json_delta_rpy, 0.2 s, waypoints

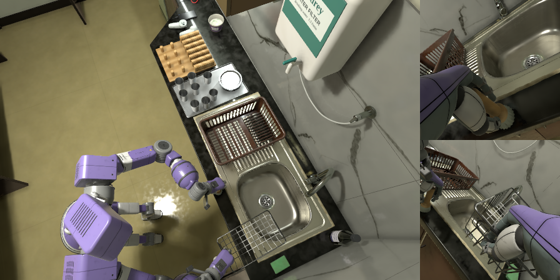R 570 -197 1064, 17 13 -98, 75 62 22, 0, tips 20 49 122, 25 55 127, 6 41 120, -10 43 55. L 572 114 907, 0 0 -100, -90 -44 0, 28, tips 15 -26 124, 24 -69 125, 6 -69 125, -10 -40 66. Base. Camera 539 -118 2293, 1 35 -94, 100 -9 -2

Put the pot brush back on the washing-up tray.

{"right": {"position": {"x": -0.1, "y": 0.1, "z": 1.0}, "rotation": {"roll": 0.2, "pitch": -0.4, "yaw": 0.0}, "thumb": {"thumb_x": -0.4, "thumb_y": 23.5, "thumb_z": -13.5}, "index": {"index_x": -5.7, "index_y": -20.7, "index_z": -9.4}, "middle": {"middle_x": -0.6, "middle_y": -4.3, "middle_z": -2.9}, "ring": {"ring_x": 0.1, "ring_y": -0.8, "ring_z": 0.4}}, "left": {"position": {"x": 0.1, "y": 0.0, "z": -6.0}, "rotation": {"roll": -0.1, "pitch": -0.2, "yaw": 0.0}, "grip": 0.33, "thumb": {"thumb_x": 0.0, "thumb_y": 2.2, "thumb_z": 1.1}, "index": {"index_x": 0.0, "index_y": -1.4, "index_z": 1.1}, "middle": {"middle_x": 0.0, "middle_y": -1.3, "middle_z": 1.1}, "ring": {"ring_x": 0.0, "ring_y": 0.0, "ring_z": 1.0}}, "base": {"forward": 0.2, "left": 0.0, "turn_left": 0.0}}
